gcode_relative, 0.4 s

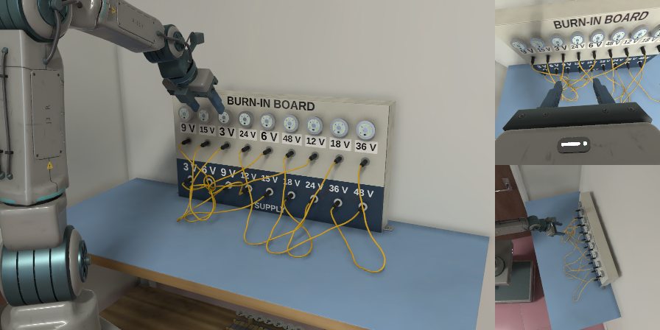R 576 157 331, 70 16 -70, 23 -97 0, 60. Base. Camera -253 -696 545, 72 63 -29, 66 -75 -2

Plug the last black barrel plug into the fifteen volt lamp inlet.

M2
